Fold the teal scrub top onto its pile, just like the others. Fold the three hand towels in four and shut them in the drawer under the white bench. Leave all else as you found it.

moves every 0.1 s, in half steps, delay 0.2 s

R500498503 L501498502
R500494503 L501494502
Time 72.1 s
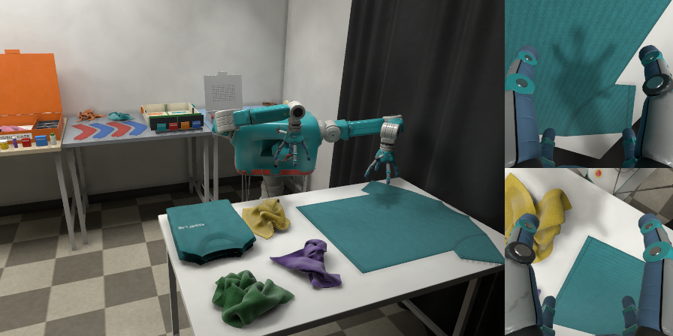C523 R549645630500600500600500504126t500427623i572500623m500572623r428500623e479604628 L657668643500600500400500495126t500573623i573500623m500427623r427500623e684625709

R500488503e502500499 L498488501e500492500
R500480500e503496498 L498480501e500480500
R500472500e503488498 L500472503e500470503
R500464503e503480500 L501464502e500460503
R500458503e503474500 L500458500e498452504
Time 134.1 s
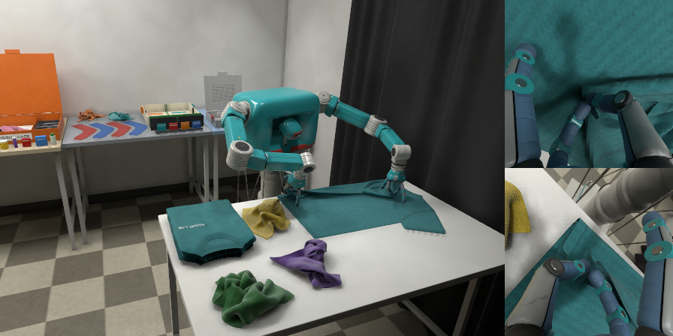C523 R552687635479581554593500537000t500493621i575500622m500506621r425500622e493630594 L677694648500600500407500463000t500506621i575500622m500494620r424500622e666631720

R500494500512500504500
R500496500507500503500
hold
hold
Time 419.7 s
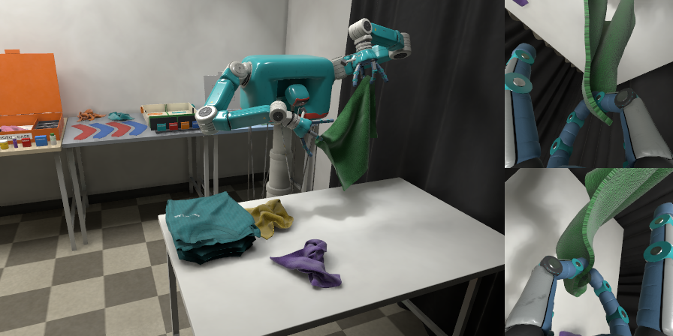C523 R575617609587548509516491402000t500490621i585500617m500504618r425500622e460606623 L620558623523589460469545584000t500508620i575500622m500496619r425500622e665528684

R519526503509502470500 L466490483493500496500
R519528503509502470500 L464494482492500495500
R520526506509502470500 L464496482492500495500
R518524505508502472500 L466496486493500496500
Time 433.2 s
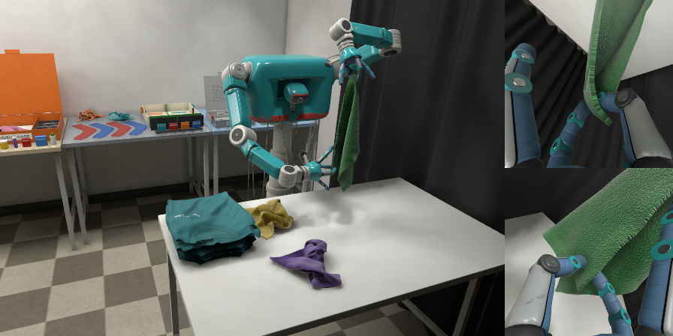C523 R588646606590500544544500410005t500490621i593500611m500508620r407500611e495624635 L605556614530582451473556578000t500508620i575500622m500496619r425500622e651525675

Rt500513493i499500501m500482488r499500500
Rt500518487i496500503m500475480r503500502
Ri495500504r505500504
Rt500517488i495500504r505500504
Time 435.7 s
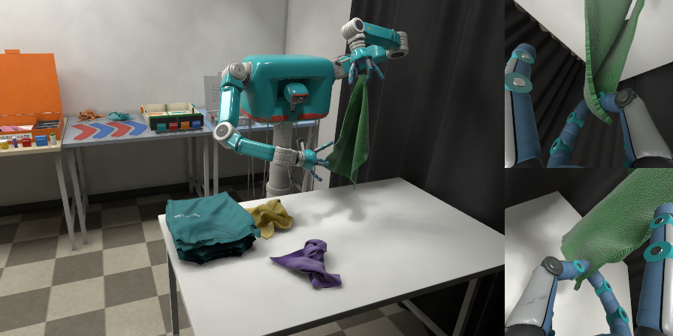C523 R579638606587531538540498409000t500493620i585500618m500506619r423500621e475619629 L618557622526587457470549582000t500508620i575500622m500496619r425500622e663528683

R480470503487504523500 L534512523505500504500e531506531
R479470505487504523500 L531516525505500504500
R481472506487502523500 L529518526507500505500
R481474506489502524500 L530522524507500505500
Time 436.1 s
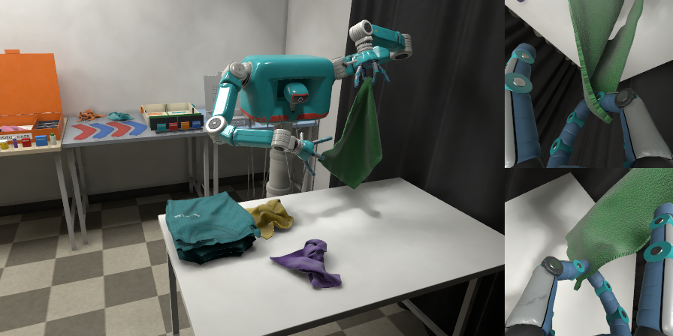C523 R574632606581550531538496408000t500493620i585500618m500506619r423500621e468611624 L626562627522589461469544584000t500508620i575500622m500496619r425500622e670530689

R483474506489504524500 L530524522507500505500
R482476508487504523500 L530526524505500504500
R481476510487502523500e489452477 L527528525505500504500
R484476509487502523500 L524532526507500503500
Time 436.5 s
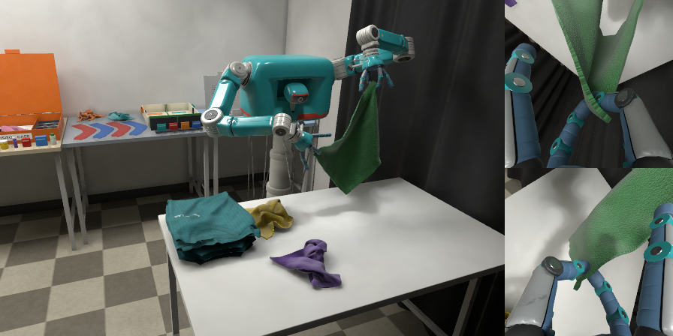C523 R571628607572565525537494407000t500493620i585500618m500506619r423500621e465602619 L632567631520592465468540586000t500508620i575500622m500496619r425500622e676534695

R486478510487502523500 L525536524507500503500
R486482510487504523500 L526540522507500505500
R487482512487504523500 L523542524505500504500
R488482515490502522500 L521542525505500504500
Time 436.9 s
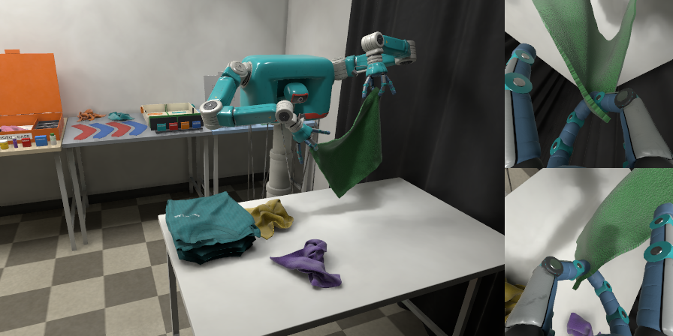C523 R567625608561578516536491407000t500493620i585500618m500506619r423500621e465593614 L637575636517594470467535588000t500508620i575500622m500496619r425500622e681538701

R489484513490502522500 L519542524505500504500
R489486513488504521500 L518544522507500505500
R493486514488502521500 L516544521507502505500
R493488514489502519500 L516544521505502504500
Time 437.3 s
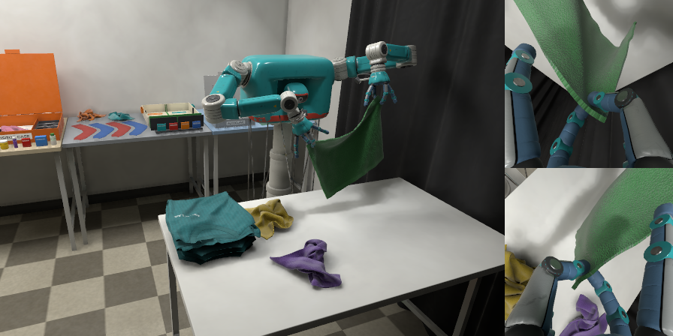C523 R564622611546589507535489407000t500493620i585500618m500506619r423500621e468586611 L642587642514596474466529589000t500508620i575500622m500496619r425500622e685543706

R493490514490502520500 L515546523505500504500
R493490514490504520500 L513546522
R496490516489504519500 L510546519505500504500
R496490516489502519500 L510546519505500504500
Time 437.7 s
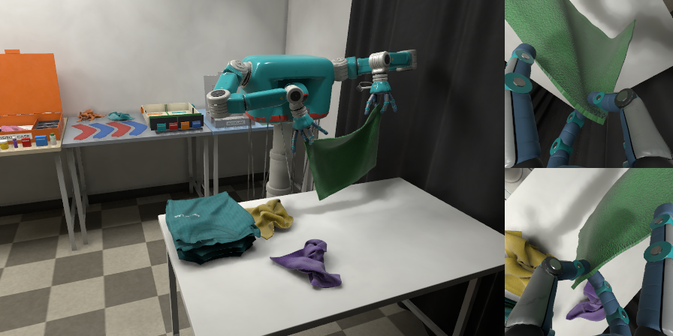C523 R563620613532595499535487407000t500493620i585500618m500506619r423500621e474581609 L645597646511597477465525590000t500508620i575500622m500496619r425500622e687547711

R496490516490502520500 L510548519506500502500
R496492516490502520500 L510548519506500502500e507512515
R498492516489502519500 L508548518505500504500
R498494516489502517500 L506544517503500503500
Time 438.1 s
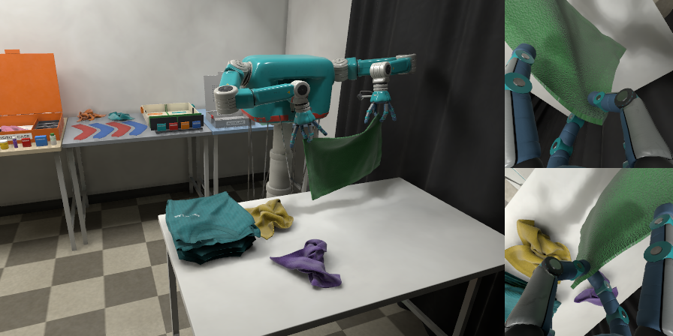C523 R562619616518598491535485408000t500493620i585500618m500506619r423500621e481576607 L647608649509598481465521591000t500508620i575500622m500496619r425500622e689551714

R499494515493502514500 L504540517503500503500
R500494511493502512500 L503532514
R501494509495502509500 L501524509502500501500
R500496506498502506500 L500514506502500501500
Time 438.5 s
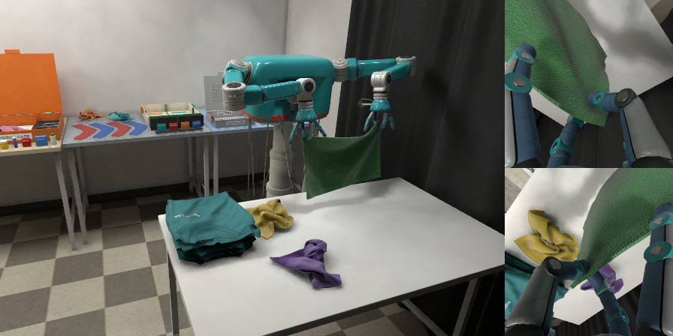C523 R562618618509599485536483408000t500493620i585500618m500506619r423500621e488573607 L648616652507598483464518592000t500508620i575500622m500496619r425500622e690555717

hold
hold
hold
hold
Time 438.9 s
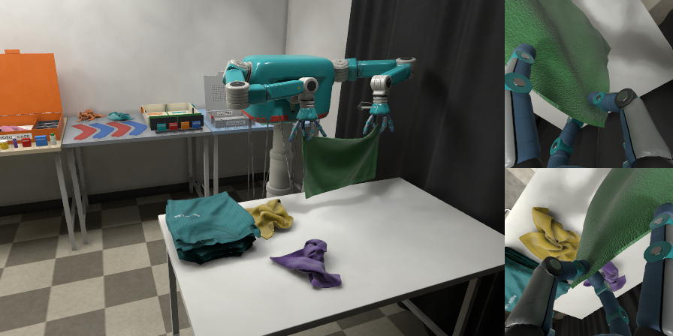C523 R562618619506599484535483408000t500493620i585500618m500506619r423500621e490572607 L648618653506598484464517592000t500508620i575500622m500496619r425500622e690556717

hold
E508512
E524535
E540560
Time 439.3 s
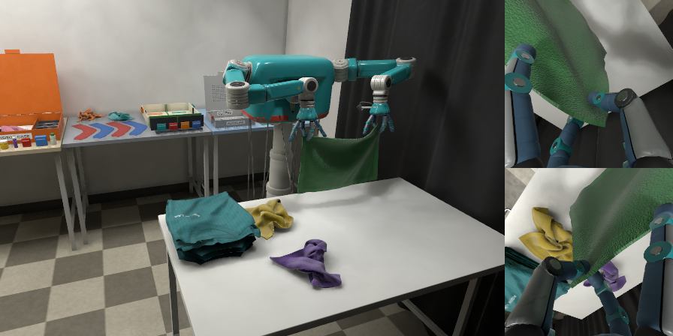C523 R562618619506599484535483408000t500493620i585500618m500506619r423500621e490573607 L648618653506598484464517592000t500508620i575500622m500496619r425500622e690556717

E547570
E538557
hold
hold
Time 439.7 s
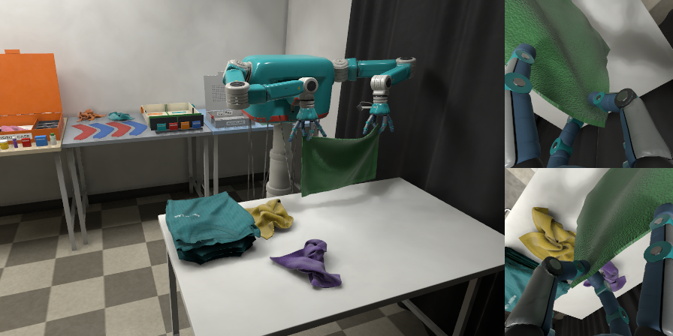C523 R562618619506599484535483408000t500493620i585500618m500506619r423500621e490573607 L648618653506598484464517592000t500508620i575500622m500496619r425500622e690555717

hold
hold
hold
hold
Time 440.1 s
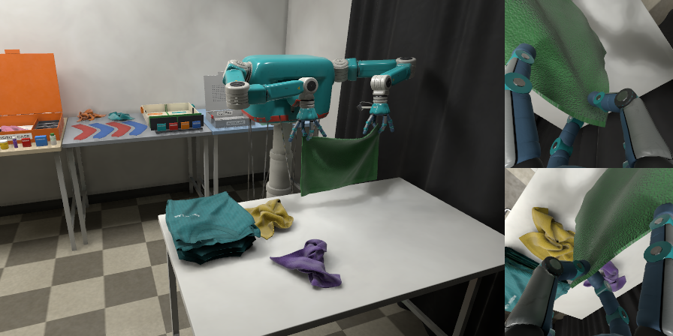C523 R562618619506599484535483408000t500493620i585500618m500506619r423500621e490573607 L648618653506598484464517592000t500508620i575500622m500496619r425500622e690555717

hold
hold
hold
hold
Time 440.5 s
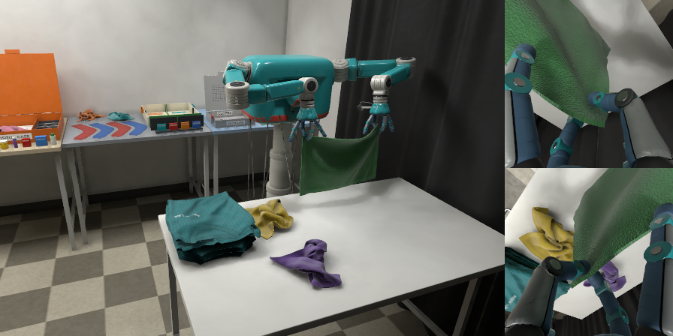C523 R562618619506599484535483408000t500493620i585500618m500506619r423500621e490573607 L648618653506598484464517592000t500508620i575500622m500496619r425500622e690555717

hold
hold
hold
hold
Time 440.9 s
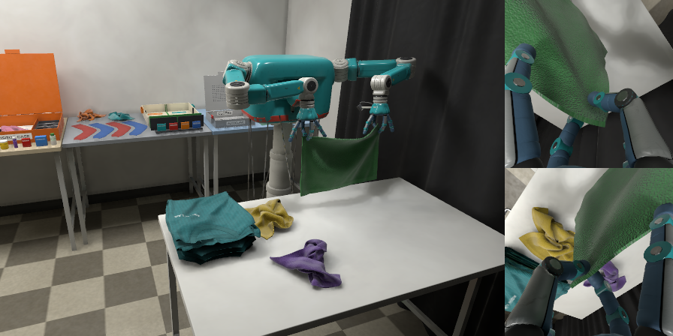C523 R562618619506599484535483408000t500493620i585500618m500506619r423500621e490573607 L648618653506598484464517592000t500508620i575500622m500496619r425500622e690555717

hold
hold
hold
hold
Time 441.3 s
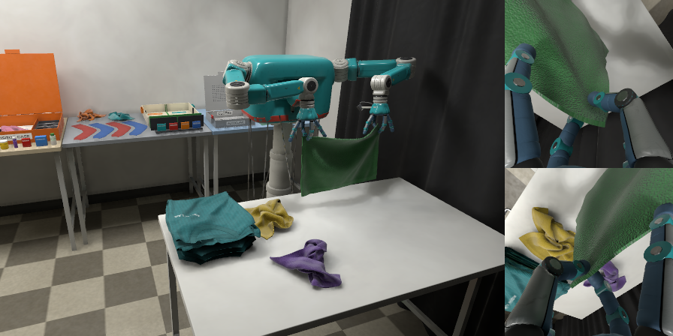C523 R562618619506599484535483408000t500493620i585500618m500506619r423500621e490573607 L648618653506598484464517592000t500508620i575500622m500496619r425500622e690555717

hold
hold
hold
hold
hold
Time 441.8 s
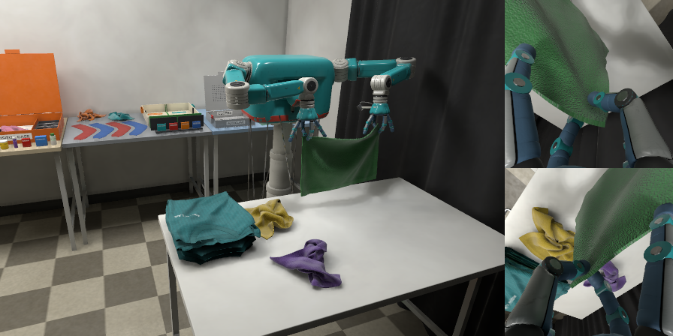C523 R562618619506599484535483408000t500493620i585500618m500506619r423500621e490573607 L648618653506598484464517592000t500508620i575500622m500496619r425500622e690555717

hold
R498502503 L501504503
R497510505 L500510504
R498518506 L497518505
R498524506 L496524507
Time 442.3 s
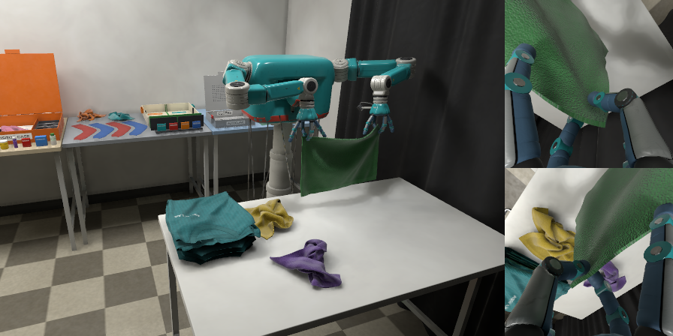C523 R561619619506599484535483408000t500493620i585500618m500506619r423500621e490573607 L649619653507598484464517592000t500508620i575500622m500496619r425500622e690556717

R498530506 L497530508
R497536505 L498534506
R499536502498500499500 L499538502
R501536498 L501536498
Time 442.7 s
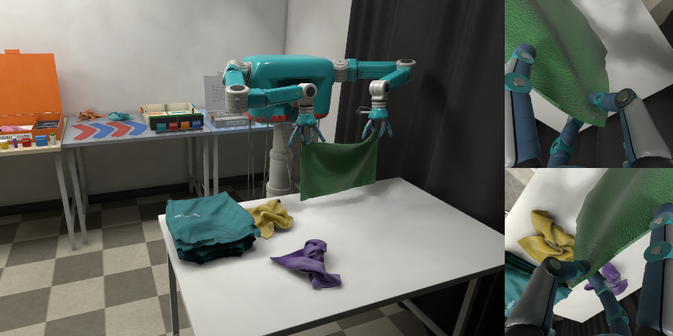C523 R561626620506599484535483408000t500493620i585500618m500506619r423500621e489577608 L648626654507598484464517592000t500508620i575500622m500496619r425500622e690560717

R503534492498500499500 L503534492498500499500
R505530484496500500500 L505532484497500498500
R508530479 L508530479496500500500
R510528478497500498500 L510526478
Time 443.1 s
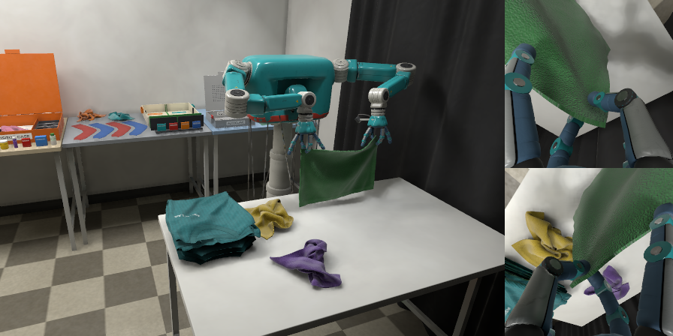C523 R562634618507598482535481408000t500493620i585500618m500506619r423500621e489582609 L649634652507598483464518592000t500508620i575500622m500496619r425500622e690564715

R510526478 L510526478498500499500
R508526477497500498500 L508528477497500498500
R508526477496500500500 L508528477497500498500
R508526477496500500500e506504502 L508526477496500500500
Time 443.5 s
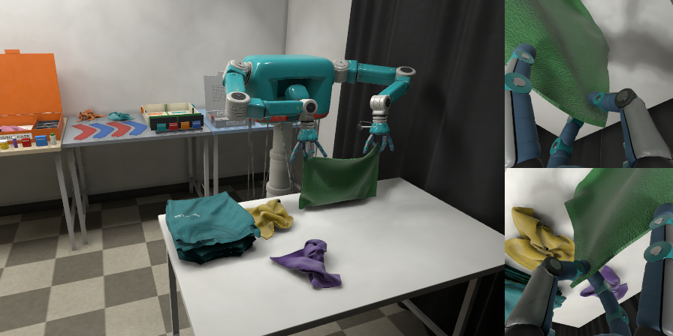C523 R564641613508598481535479409000t500493620i585500618m500506619r423500621e489585609 L651641646508598481465520591000t500508620i575500622m500496619r425500622e689569712

R510526478497500498500 L510524478496500500500
R511526476497500498500 L510526478497500498500
R509526475497500498500 L509526475495500497500e494510484
R509524475497500498500 L509524475e492512483
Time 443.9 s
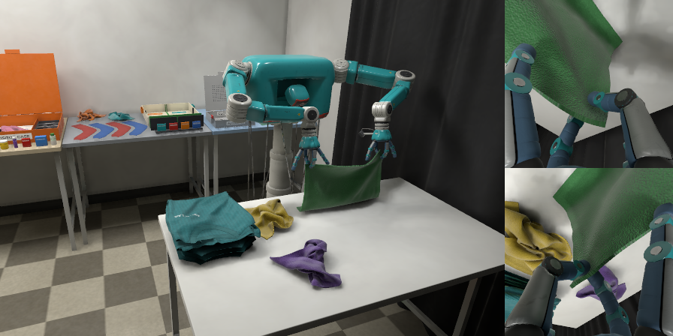C523 R566647607508597478535477409000t500493620i585500618m500506619r423500621e491586610 L653647641509597479465523591000t500508620i575500622m500496619r425500622e688573709

R508526477496500500500 L509524475496500500500
R510526478496500500500 L508526477496500500500
R511524476495500497500 L511526476
R509524475 L508526477497500498500
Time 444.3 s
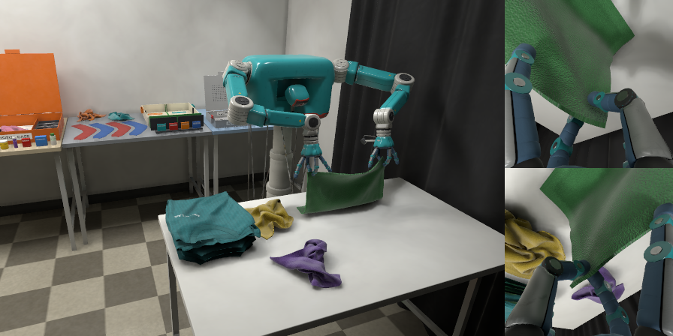C523 R569654601509596475535473410000t500493620i585500618m500506619r423500621e493589611 L656654635510596475465526590000t500508620i575500622m500496619r425500622e686576706

R509526475497498498500 L508526477495500497500
R510524478496500500500 L508524477
R508522479496500500500 L508522479496500500500
R506518483497500498500 L507518481
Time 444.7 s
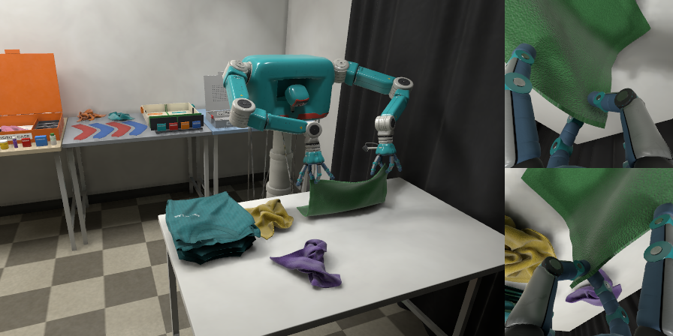C523 R571659596510596473535471411000t500493620i585500618m500505619r423500621e495592612 L657659630511596474465529589000t500508620i575500622m500496619r425500622e684581703

R504514486 L506514487
R504508490498500499500 L503508492498500499500
R502502497 L502502497
L500498500
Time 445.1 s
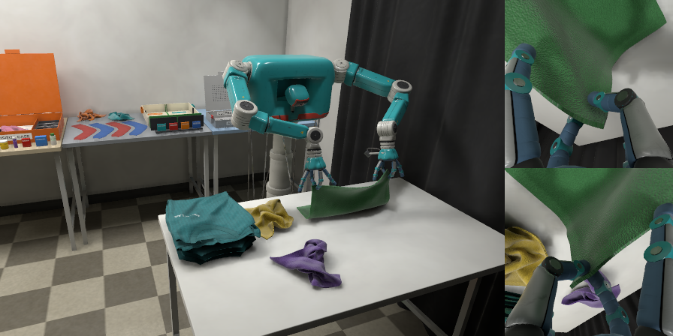C523 R572663592511595472534470411000t500493620i585500618m500505619r423500621e496594613 L659663626511595472465530589000t500508620i575500622m500496619r425500622e682583701

hold
hold
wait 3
R498500506 L498500506
R496504510498500499500 L497504508498500499500
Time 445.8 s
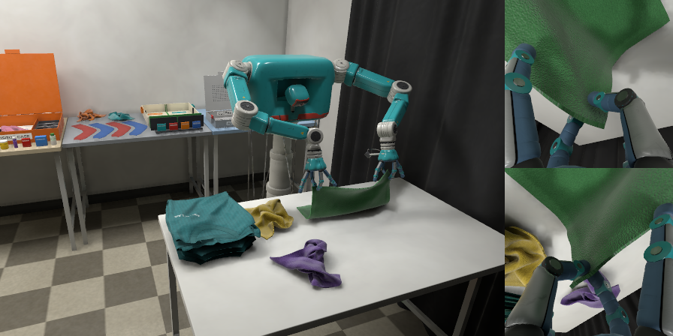C523 R572663592511595471534469411000t500493620i585500618m500505619r423500621e497594613 L659663626511595472466531589000t500508620i575500622m500496619r425500622e682584701

R495510516 L497510512497502498500
R494512520496502500500 L495512516496502500500
R492518523496502500500 L495516518496500500500
R493520526495500497500 L494520520496500500500
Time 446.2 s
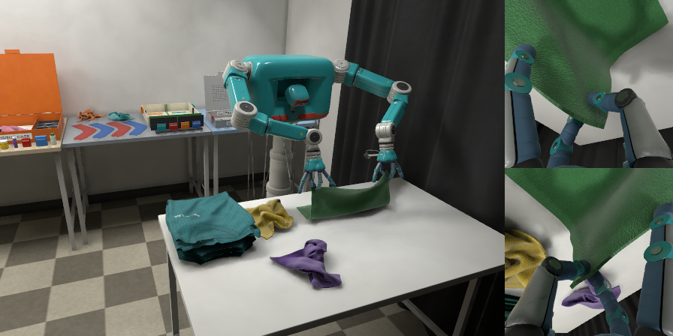C523 R571665595511595470534468412000t500493620i585500618m500505619r423500621e496595614 L658666628512595470467532588000t500508620i575500622m500496619r425500622e683585703

R493522526495500497500 L494522520495502497500
R491522525494502498500 L494522520495502497500
R493522526494502498500 L494522520494502498500
R493522526494500498500e498514506 L494522520494500498500
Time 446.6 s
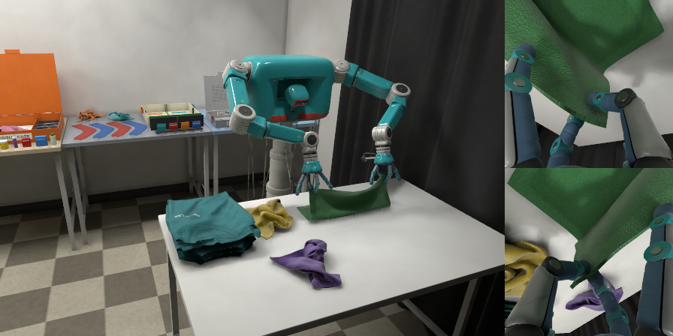C523 R569671600513593465532463413000t500493620i585500618m500505619r423500621e494599616 L657671632513593466468536587000t500508620i575500622m500496619r425500622e683588706

R493524526494500498500 L495522518494500498500e500514512
R492524523495502497500 L494524517494502498500e500514512
R492524523495502497500 L495524518492502497500e498520515
R492524523492500497500 L494524520492500497500e498522518
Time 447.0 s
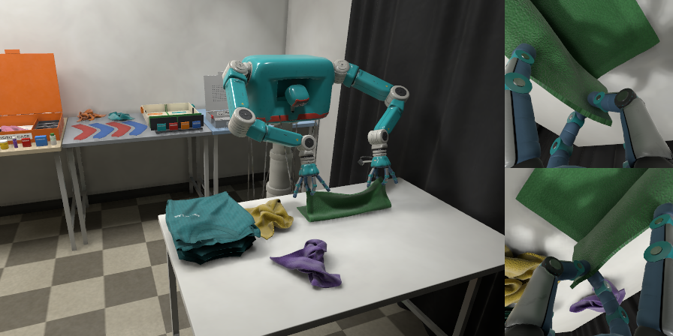C523 R568676605514591462531460414000t500493620i585500618m500505619r423500621e493603618 L656676635514592462469540586000t500508620i575500622m500496619r425500622e683592709

R493524522492500497500 L494524517492500497500
R492526523492502497500 L494526517492502497500
R493524522492502497500 L496524517492502497500
R495526523492500497500 L496526517492500497500
